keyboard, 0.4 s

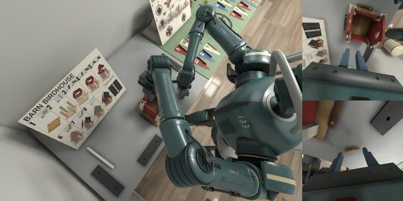R 262 787 375, 17 98 3, -14 -1 99, 60. L 51 593 260, -6 99 -9, 79 -1 -61, 20. Base. Camera 819, 9 92 37, 99 -10 0

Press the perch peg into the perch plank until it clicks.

R> a3 r32
